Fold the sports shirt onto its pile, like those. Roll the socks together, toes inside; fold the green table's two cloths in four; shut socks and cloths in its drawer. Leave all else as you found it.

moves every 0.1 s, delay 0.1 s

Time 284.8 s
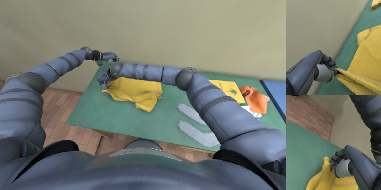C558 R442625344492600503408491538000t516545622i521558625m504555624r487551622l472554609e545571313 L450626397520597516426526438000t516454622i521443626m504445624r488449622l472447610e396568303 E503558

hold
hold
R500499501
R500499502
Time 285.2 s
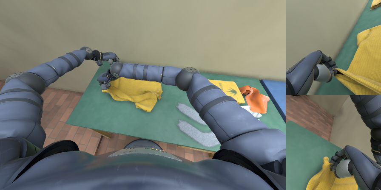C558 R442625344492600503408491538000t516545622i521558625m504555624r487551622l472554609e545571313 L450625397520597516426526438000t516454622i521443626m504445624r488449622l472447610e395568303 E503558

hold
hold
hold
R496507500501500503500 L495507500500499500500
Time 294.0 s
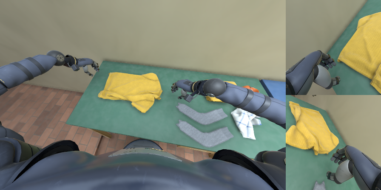C558 R552620328497600504450495587035t515521624i521571625m504572625r488573622l473575609e633569261 L415621373505600507443509419035t515478624i521429626m504428625r488427622l473426610e372555278 E503558

hold
R494502500500502500500t500503500i500499500m500499500r500499500l500499500 L512502500t500499500m500501500r500501500
R484505498500505500500t500507499i500497500m500498500 L534504500499502501500
R476507496499507500500t500502500i500499500m500499500 L551506501499503501500t500497500i500503500l500501500
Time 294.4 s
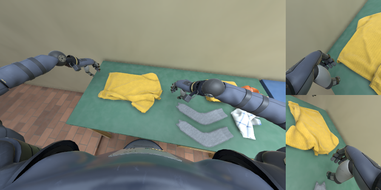C558 R550621328497600505452495588034t515523624i521571625m504572625r488572622l473574609e633570261 L419621373505600507442509419034t515478624i521429626m504428625r488428622l473426610e372555279 E503558

R474507497499507500500t500499500r500499500l500499500 L556507502499503501500t500499500i500501500m500501500r500501500e515500524
R474507497500507500500t500498501m500499500r500499500l500499500 L556507501499503501500t500498500i500502500r500501500e517500525
R474507496500507499500e480519522 L555507500499503501500t500500501i500500499m500501500e520501527
R473506496500507499500t500502500i500499500r500499500l500499500 L555507500499503500500t500498500i500502500r500501500l500501500e523502528
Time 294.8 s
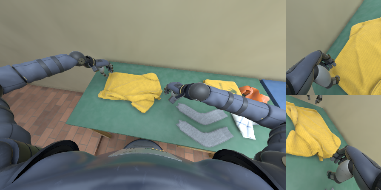C558 R539624326498600504462496592032t515524624i521570625m504570625r488571622l473573609e626579269 L442624373504600505439506421031t515476624i521430626m504429625r488429622l473427610e378556289 E503558

R473506497499507500500t500501500 L555507500499503500500t499500500i500501500m500501500e525505527
R474508497499507500500i500498500m500499500r500499500l500498500 L555507500499503501500t500497499r500502500l500502500e528507527
R475507497500508500500i500499500r500499500 L555507501500503501500t499500500m500501500r500501500e531506527
R474507496500508500500t500503500r500498500 L555507500500503501500t500498500i500502500r500501500
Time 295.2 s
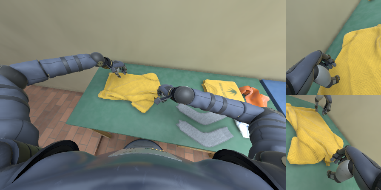C558 R528627325498600503472497596030t515525625i521569625m504569625r488570621l472572609e616587278 L466627373503600503435505424028t515474624i521432625m504430625r488430621l473428610e389557301 E503558

R474507496499507499500t500508498i500497499m500499499r500499500 L555507500499503500500t500494499i500504499m500501500
R474507496499507499500t500503499i500499500m500499500r500499500l500499500 L555507500499503500500t500498500i500502500r500501500l500501500
R474507497500507500500t500499500 L555507501499503501500t500501500i500499500m500502500
R474507496500507500500t500499500m500501500r500499500l500498500 L555507500500503501500t500501500i500500501m500501500r500502500l500501500e544506520
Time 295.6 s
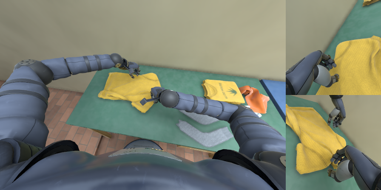C558 R517630323499600502483498598023t515530623i521567625m504568625r488569621l472571609e603596285 L489630374502600502432503427023t515471624i521434625m504431625r488431621l473429610e405561311 E503558

R475507496499507500500t500505499i500498499m500499499r500499500l500499500 L555506500500503500500t500501500i500499500m500502500e546505518
R478509497499506500500t500501500i500499500m500499500 L544508500500502500500m500501500
R485513499t500506499i500496499m500498500 L525514500
R490515500t501510498i500494499m500497500 L511517501
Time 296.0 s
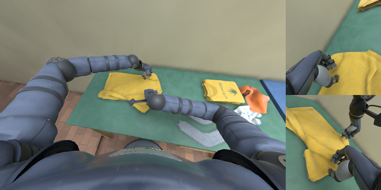C558 R507634322499600501492499600021t515531623i521566625m504567625r488568621l472569609e589602288 L509634374501600501429501430024t515472624i521433625m504433625r488433621l473430610e422564318 E503558

R492515500t500496501i500501501m500500501e495503499 L507517501
R492515500i500503501 L508517500
R493515501 L508517500
R494513500 L506515500
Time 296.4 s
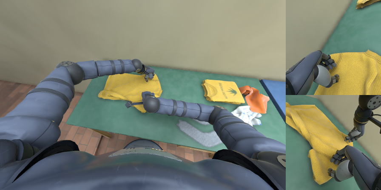C558 R504641322500600501492499600022t515529624i521566625m504567626r488568621l472569609e586604288 L513642374502600501429502429024t515472624i521433625m504433625r488433621l473430610e428568319 E503558

R497509500 L503509501
R499506500 L501505500
R501505500 L500503499
R500505500 L500503500
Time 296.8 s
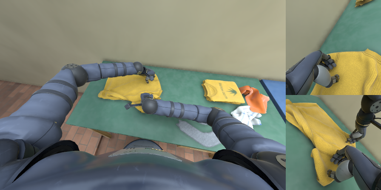C558 R503644322500600501492499600025t515527624i521567625m504567626r488568621l472569609e585606287 L514645374502600501429502429024t515472624i521433625m504433625r488433621l473430610e431571318 E503558

R500505500 L499504500
R500505500 L500504500
R500505500 L500504500
R500504497
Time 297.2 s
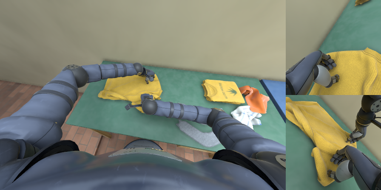C558 R503647322499600501492499600025t515527624i521567625m504567626r488568621l472569609e585607286 L514647374502600501429502429024t515472624i521433625m504433625r488433621l473430610e431572318 E503558

R499502493
R499501490
R498501488m500500499 L500502500t500501501
R498501488
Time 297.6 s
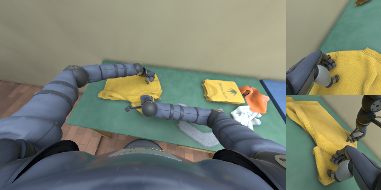C558 R502647320499600502492498600024t515528624i521567625m504567626r488568621l472569609e585608285 L514647374502600501429502429024t515473624i521433625m504433625r488433621l473430610e431573318 E503558

R498501488t500498500m500499499e498502499
R498501489t500497501e498501500
R498501489m500500501 Lt501501500
R498501489
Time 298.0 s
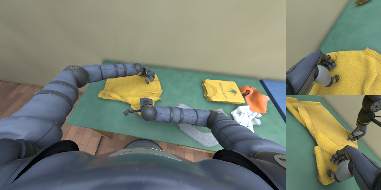C558 R501647315499600502492498600024t515528624i521567625m504567625r488568621l472569609e584609284 L514647374502600501429502429024t514473625i521433625m504433625r488433621l473430610e431573318 E503558

R498502489 Lt501501500
R498502489t500497501
R498502488
R498502488
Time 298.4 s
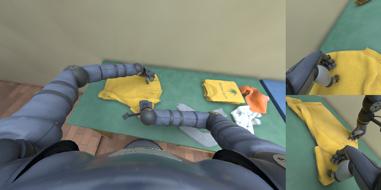C558 R500647311499600502492498600024t515528625i521567625m504567626r488568621l472569609e584610283 L514647375502600501429502429025t515473624i521433625m504433625r488433621l473430610e431573318 E503558

R498502488t500496500 Lt501502500
R498502488t500495500
R498502488
R498502488
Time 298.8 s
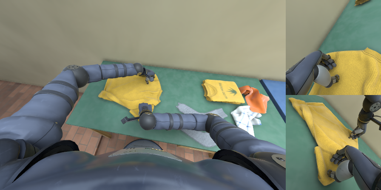C558 R500647306499600502492498600025t515527624i521567625m504567626r488568621l472569609e582612281 L514647374502600501429502429025t515473624i521433625m504433625r488433621l473430610e431573318 E503558

R498502489 Lt501501501
R499502491m500500499
hold
Rt500497501
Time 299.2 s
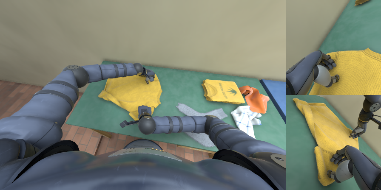C558 R499647302499600502492498600026t515526624i521567625m504567625r488568621l472569609e581613280 L514647375502600501429502429025t515473624i521433625m504433625r488433621l473430610e431573318 E503558

hold
Rt500501500i500498500r500494500l500495500 Lt502502500
R500502499t501507499i500496499m500499500l500494500 L499502499
R500502497t501510498i500495499m500498500
R500502495t501508498e499499501
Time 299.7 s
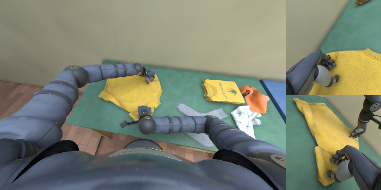C558 R499647302499600501492499600023t515528624i521565625m504567625r488563622l472566610e581613280 L514647374502600501429502429025t515473624i521433625m504433625r488433621l473430610e431573318 E503558

R499501494t500503499m500498500r500498500l500498500
R499501494t500498500
R500501494t500496501i500501500 Lt500502501
R500500494
